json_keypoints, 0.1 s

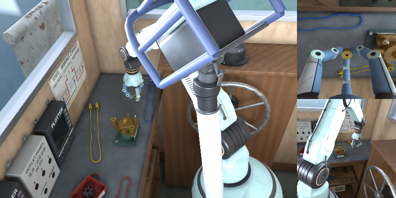R 479 -152 120, 0 1 -100, 8 100 1, 21, tips 0 -18 146, 16 9 146, -16 9 146. Base. Camera -201 651 1010, 45 -60 -66, -83 -56 -5
{"arm": {"points": [478.7, -153.1, 239.7, 477.6, -172.4, 119.5, 480.8, -131.4, 119.9], "thumb": [0.0, -18.4, 145.7], "index": [16.3, 9.0, 146.1], "middle": [-16.2, 9.1, 146.1]}, "base": [0.0, 0.0, 0.000]}

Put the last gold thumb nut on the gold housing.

{"arm": {"points": [460.1, -126.7, 258.7, 464.4, -137.9, 138.5, 455.6, -112.9, 138.8], "thumb": [0.0, -11.9, 143.1], "index": [6.3, 4.1, 141.1], "middle": [-6.5, 3.9, 141.2]}, "base": [0.0, -0.1, 0.000]}
